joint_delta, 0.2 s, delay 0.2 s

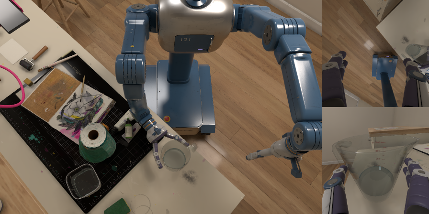R joints 115 2 116 -40 79 88, 598 -90 834, 77 61 -21, 62 -78 0, 126, tips 0 -75 145, 12 74 147, -12 74 147. L joints 135 0 46 0 -87 90, 665 225 1082, 1 0 -100, 0 -100 0, 126, tips 0 75 145, 12 -74 147, -12 -74 147. Torso joints 637. Camera 831 -147 1896, -39 1 -92, 1 100 0

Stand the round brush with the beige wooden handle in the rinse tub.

R582652625399467402482t500513500i500488500m500488500
